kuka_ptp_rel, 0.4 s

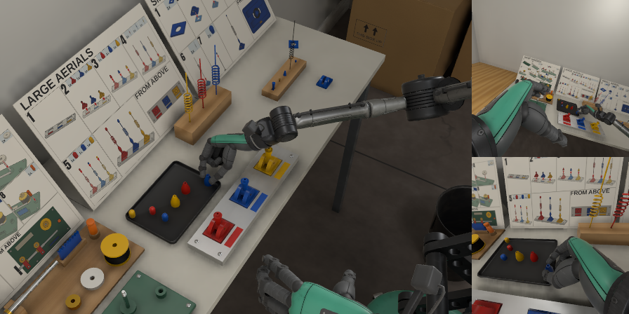R joints 38 31 -37 82 23 -40 78, 662 -159 29, 33 57 -75, 87 -49 0, 5, tips 15 32 124, 16 60 125, 7 44 74, -10 40 66, -21 39 60. L joints 9 40 37 137 85 -79 49, 408 246 371, 21 -80 -57, -98 -14 -17, 96, tips 15 12 123, 21 -106 124, 4 -106 125, -13 -107 122, -28 -104 102. Torso joints 236. Base. Camera 423 661 1081, 14 -64 -76, -98 -20 0

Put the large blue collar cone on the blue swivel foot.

R: PTP_REL {A1 -0.05, A2 0.00, A3 0.01, A4 0.01, A5 -0.04, A6 0.03, A7 0.02}
R: GRIP(0.0)
R: SET_thumb({thumb_x 0.1, thumb_y 1.1, thumb_z -0.8})
R: SET_index({index_x -0.4, index_y -2.2, index_z -0.7})
